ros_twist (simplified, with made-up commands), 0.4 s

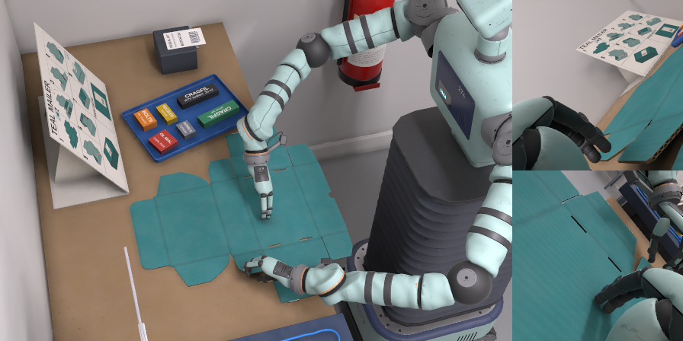R 561 -19 814, 5 1 -100, 8 100 1, 72, tips 13 -3 104, 17 82 105, 3 82 105. L 642 194 834, 46 -35 -82, -66 49 -58, 20, tips 13 -23 105, 18 -56 105, 3 -56 105. Base. Camera 921 1069 2307, -19 -61 -77, -96 28 2

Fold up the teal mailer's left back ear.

right_twist: {linear: {x: 0.000, y: 0.000, z: 0.000}, angular: {x: 0.00, y: 0.00, z: 0.00}}
right_gripper: {position: 0.074}
right_thumb: {thumb_x: 0.000, thumb_y: 0.000, thumb_z: 0.000}
right_index: {index_x: 0.000, index_y: 0.000, index_z: 0.000}
right_middle: {middle_x: 0.000, middle_y: 0.000, middle_z: 0.000}
left_twist: {linear: {x: -0.003, y: -0.030, z: -0.039}, angular: {x: 0.01, y: 0.01, z: 0.01}}
left_gripper: {position: 0.020}
left_thumb: {thumb_x: 0.000, thumb_y: 0.000, thumb_z: 0.000}
left_index: {index_x: 0.000, index_y: 0.000, index_z: 0.000}
left_middle: {middle_x: 0.000, middle_y: 0.000, middle_z: 0.000}
cmd_vel: {linear: {x: 0.000, y: 0.000}, angular: {z: 0.000}}
